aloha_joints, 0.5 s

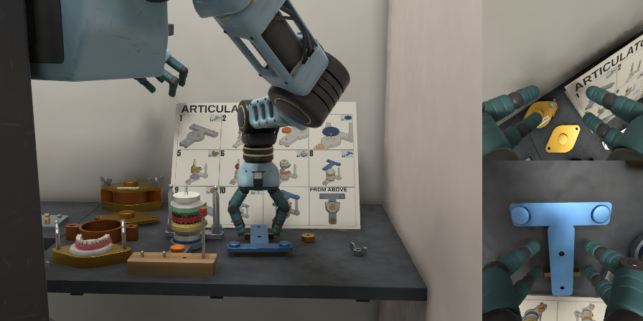R joints 50 7 -78 66 51 -79 -72, 456 2 42, -1 0 -100, -65 76 0, 53, tips 19 -35 131, 19 35 131, -19 35 131, -19 -35 131. L joints 81 78 -87 126 -130 68 -33, 512 320 300, 60 12 -79, 5 -99 -11, 49, tips 18 33 116, 19 -33 116, -19 -32 116, -19 32 116. Torso joints 873. Base. Camera -428 -743 398, 73 65 -19, 66 -75 -1
[1.410, 1.367, -1.527, 2.203, -2.270, 1.190, -0.574, 0.44, 0.018, 0.033, 0.116, 0.019, -0.033, 0.116, -0.019, -0.032, 0.116, -0.019, 0.032, 0.116, 0.865, 0.115, -1.362, 1.150, 0.888, -1.384, -1.251, 0.48, 0.019, -0.035, 0.131, 0.019, 0.035, 0.131, -0.019, 0.035, 0.131, -0.019, -0.035, 0.131, 0.873, 0.000, 0.000, 0.000]

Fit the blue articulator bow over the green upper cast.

[1.410, 1.367, -1.527, 2.203, -2.270, 1.190, -0.575, 0.44, 0.019, 0.032, 0.116, 0.019, -0.033, 0.116, -0.019, -0.032, 0.116, -0.019, 0.032, 0.117, 0.844, 0.099, -1.373, 1.093, 0.873, -1.330, -1.280, 0.29, 0.019, -0.027, 0.130, 0.019, 0.026, 0.130, -0.019, 0.026, 0.130, -0.019, -0.026, 0.130, 0.873, 0.000, 0.000, 0.000]
